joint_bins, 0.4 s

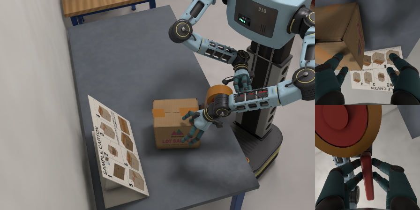R joints 72 3 -128 117 -38 -88 -41, 343 146 1062, 76 65 1, -28 34 -90, 15, tips 17 -18 130, 19 14 130, -19 17 131, -19 -15 130. L joints 84 32 -108 84 87 -32 -86, 583 45 977, 36 -48 -80, 77 64 -4, 101, tips 19 56 131, 19 -62 130, -19 -55 131, -19 55 131. Torso joints 809. Base. Camera 1220 618 2192, -41 -49 -77, -70 71 -7

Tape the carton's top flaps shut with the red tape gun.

143 166 141 154 130 151 170 0 128 128 128 128 128 128 128 128 128 128 128 128 128 128 128 127 129 128 126 194 128 128 128 128 132 129 128 128 128 128 128 128 128 128 128 128
